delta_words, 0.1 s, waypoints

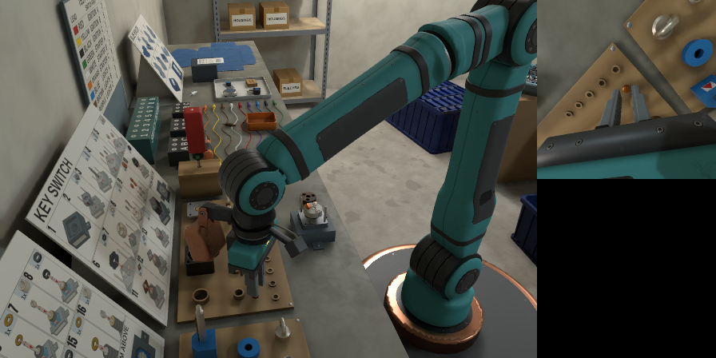R -30 564 525, 0 100 0, -36 0 -93, 18. Camera 596, -1 54 84, 100 1 0

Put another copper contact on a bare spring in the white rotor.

R right 2 down 17 near 1
